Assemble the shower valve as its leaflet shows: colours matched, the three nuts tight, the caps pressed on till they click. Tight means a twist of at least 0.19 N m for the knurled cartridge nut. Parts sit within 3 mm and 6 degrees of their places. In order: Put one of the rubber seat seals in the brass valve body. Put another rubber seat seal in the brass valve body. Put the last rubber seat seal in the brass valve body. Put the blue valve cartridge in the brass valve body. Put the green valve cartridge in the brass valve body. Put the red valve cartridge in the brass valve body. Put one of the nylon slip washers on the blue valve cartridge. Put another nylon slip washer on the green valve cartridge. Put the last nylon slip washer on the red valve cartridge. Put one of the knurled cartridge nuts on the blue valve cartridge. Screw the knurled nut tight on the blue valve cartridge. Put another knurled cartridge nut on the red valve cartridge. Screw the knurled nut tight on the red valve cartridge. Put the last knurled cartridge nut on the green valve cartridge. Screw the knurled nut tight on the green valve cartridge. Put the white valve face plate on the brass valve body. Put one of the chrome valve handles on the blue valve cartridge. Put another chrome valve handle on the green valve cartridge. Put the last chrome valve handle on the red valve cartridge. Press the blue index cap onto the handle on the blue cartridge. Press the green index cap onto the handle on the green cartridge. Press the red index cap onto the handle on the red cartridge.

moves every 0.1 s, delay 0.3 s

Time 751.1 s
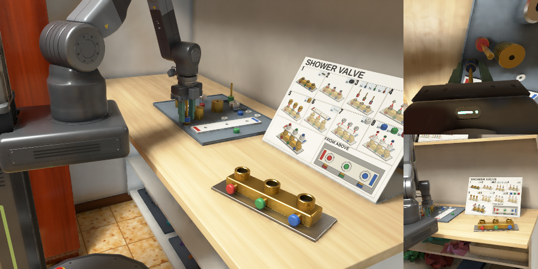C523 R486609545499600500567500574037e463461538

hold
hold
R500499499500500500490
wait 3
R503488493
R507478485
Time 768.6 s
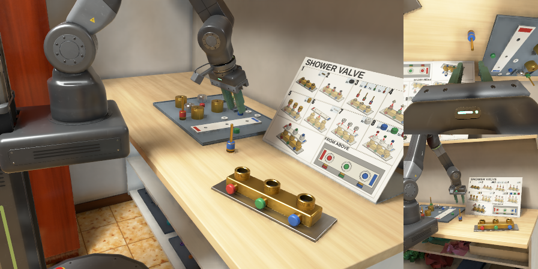C523 R526582494531593521445499583037e470441488

R499502499498518505500
R498501499498518505500
R497501498498518505500
R497501499499517505500
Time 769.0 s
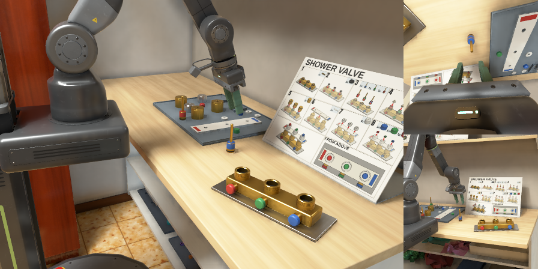C523 R525582494527596510469499595037e470442492

R498501500500517506500
R498502500500518506500
R498502500500518506500
R497502500500517505500
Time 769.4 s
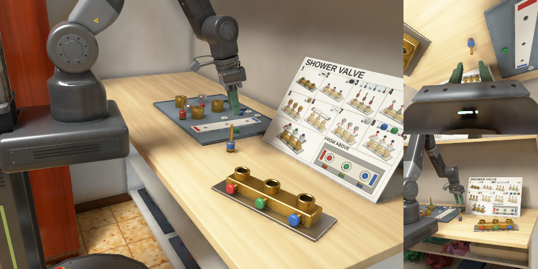C523 R524583494520598501494500600037e471443494

R497502500501517505500
R497502501502518505500
R498502501502518505500
R498503501501517504500
